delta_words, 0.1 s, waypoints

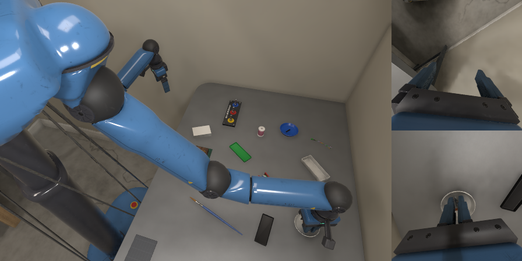R 332 816 269, 0 100 0, -100 0 -1, 12. L -214 776 1003, 8 99 9, -50 -4 87, 94. Base. Camera 834, -4 76 65, 100 5 0

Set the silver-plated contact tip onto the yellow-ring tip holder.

R up 7 tipaway 0 open 24 L up 1 tipaway 0 B500500500
